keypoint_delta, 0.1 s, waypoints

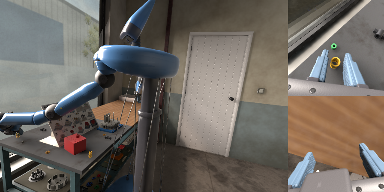R -61 369 1817, -1 100 6, -31 -6 95, 94. L -869 492 913, -20 71 68, 96 0 28, 32. Base. Camera 527, 1 17 99, 100 -8 0

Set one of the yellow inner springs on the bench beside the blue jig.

R501500501498499499498500499 L500499502469501488530501506 B500500500
